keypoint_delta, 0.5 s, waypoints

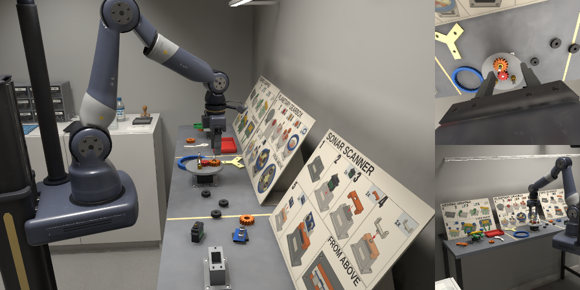R -10 399 1094, -1 100 0, 18 0 -98, 57. Base. Camera 529, 0 33 94, 100 1 0

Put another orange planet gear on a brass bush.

R562506323487500496512500503 B500500500
